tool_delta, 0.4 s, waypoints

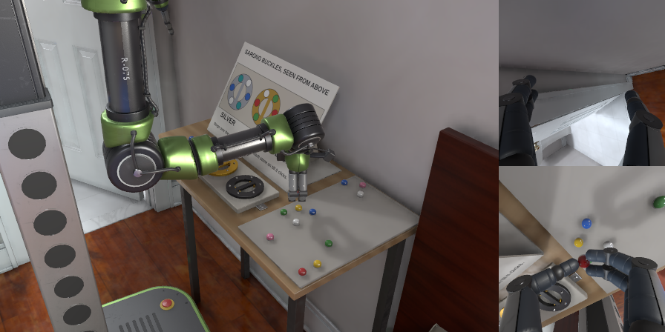R 106 693 947, 1 100 0, 2 0 -100, 8, tips 0 -13 129, 12 13 131, -12 12 131. L -303 490 1813, 9 66 75, 16 73 -66, 126, tips 0 75 145, 12 -74 147, -12 -74 147. Base. Camera 749, 0 54 84, 100 1 0

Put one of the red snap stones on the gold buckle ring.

R392407500500500444497t500502499i500498499m500499499 L500500500500500500500 B500500500
